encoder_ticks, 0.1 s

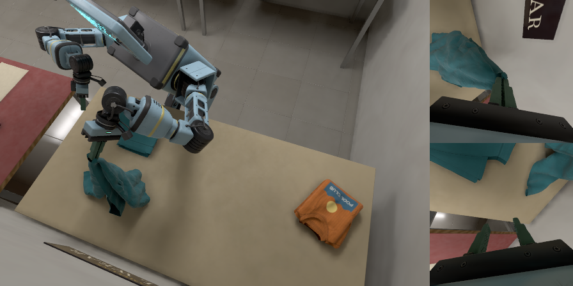R joints 137 34 -80 126 -96 97 -59, 455 -106 251, 48 2 -88, 44 86 26, 50. L joints 144 49 -65 97 73 -99 -51, 578 306 468, 75 3 -66, 66 -7 75, 3. Torso joints 364. Base. Camera 565 853 1239, -32 -32 -89, -66 75 -3
3611,2438,1133,3480,955,3150,1378,50,3683,2608,1312,3149,2882,927,1464,3,364,0,0,2048

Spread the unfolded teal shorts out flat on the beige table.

3614,2447,1132,3486,948,3151,1353,50,3705,2611,1324,3142,2878,923,1460,2,363,0,0,2048
